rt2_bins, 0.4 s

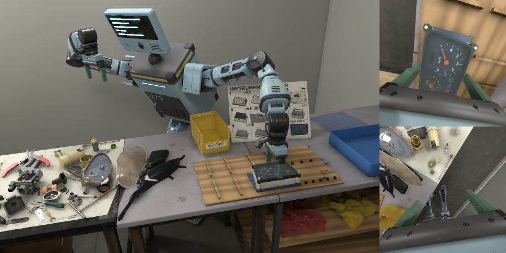R 393 -179 376, 0 0 -100, 0 -100 0, 110. L 274 731 76, 0 0 -100, -71 -70 0, 105. Base. Camera 1243 1065 792, -70 -55 -46, -59 81 -7

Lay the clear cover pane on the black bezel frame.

0 128 128 128 128 128 128 0 128 128 128 128 128 128 0 128 128 128
